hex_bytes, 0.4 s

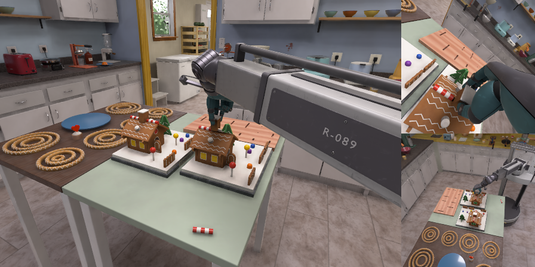R 58 285 752, 0 100 2, 47 -1 88, 28, tips 16 25 122, 24 67 123, 6 68 122, -8 29 64, -17 31 57. Base. Camera 452, 1 41 91, 100 -1 0

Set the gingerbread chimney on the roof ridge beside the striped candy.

7FF80187C800800800DB97FA7E680D800800800800800800800800800800800800800800800
